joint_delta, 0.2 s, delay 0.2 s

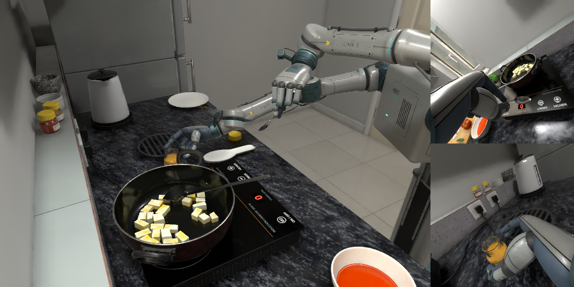R joints 80 9 94 42 19 33 -57, 846 0 52, 58 67 -47, 76 -65 0, 72, tips 15 4 122, 24 91 122, 6 91 123, -8 31 78, -18 32 71. L joints 143 28 60 100 40 126 -120, 549 156 253, 16 22 -96, -62 -74 -28, 0, tips 16 -42 122, 17 -57 121, 7 -33 71, -7 -29 64, -17 -31 57. Torso joints 764. Camera 720 883 592, 0 -86 -50, -100 2 -3

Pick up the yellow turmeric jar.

R489418505364535438481499t500500500i500500500m500500499r500500500l500500501 L500500500500500500500501t501490497i501506498m500500499r500500500l501500500
